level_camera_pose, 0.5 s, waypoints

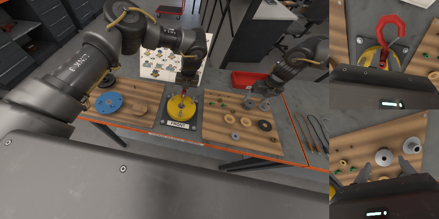R 490 519 377, 0 100 0, 98 0 -22, 76. L 112 516 432, 1 100 4, 98 0 -22, 21. Base. Camera 588, 0 86 52, 100 0 0
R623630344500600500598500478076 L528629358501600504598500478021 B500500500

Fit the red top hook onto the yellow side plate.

R623632344500600500597500477076 L528632358501600503598500478034 B500500501
